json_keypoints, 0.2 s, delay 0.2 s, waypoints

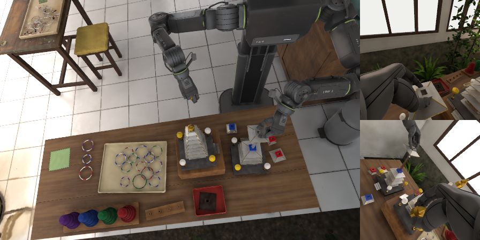R 373 -374 1172, 0 0 -100, 89 45 0, 18, tips 12 24 104, 19 54 105, 5 55 105, -9 36 47, -18 35 43. L 546 -114 1165, 1 -64 -77, -100 -2 0, 12, tips 13 -22 104, 12 -56 105, 6 -38 53, -9 -35 48, -18 -35 43. Base. Camera 892 -304 2073, -41 -13 -90, -1 99 -14
{"right": {"points": [372.9, -373.9, 1291.8, 355.5, -382.1, 1171.8, 389.5, -365.0, 1171.7], "thumb": [11.9, 24.1, 104.0], "index": [18.8, 54.2, 104.9], "middle": [5.4, 55.4, 104.9], "ring": [-8.9, 36.0, 46.6], "little": [-18.3, 35.0, 42.7]}, "left": {"points": [544.8, -37.5, 1257.2, 530.4, -114.7, 1165.0, 562.4, -114.0, 1165.0], "thumb": [12.5, -22.0, 104.4], "index": [12.4, -55.6, 105.1], "middle": [5.8, -37.7, 52.7], "ring": [-8.8, -35.1, 47.7], "little": [-18.2, -34.5, 43.3]}, "base": [0.0, 0.0, 0.000]}

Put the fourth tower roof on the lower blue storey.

{"right": {"points": [372.2, -372.2, 1292.3, 361.9, -377.7, 1172.3, 382.3, -367.4, 1172.3], "thumb": [12.7, 35.5, 100.9], "index": [17.8, 48.5, 103.2], "middle": [5.7, 48.5, 102.2], "ring": [-9.1, 36.3, 46.3], "little": [-17.8, 34.5, 43.1]}, "left": {"points": [550.8, -38.3, 1243.2, 543.2, -115.5, 1151.2, 563.2, -115.0, 1151.3], "thumb": [14.0, -34.7, 100.7], "index": [14.4, -42.6, 101.3], "middle": [5.8, -37.7, 52.6], "ring": [-8.9, -35.2, 47.4], "little": [-17.5, -33.6, 43.2]}, "base": [-0.3, 0.5, 0.000]}
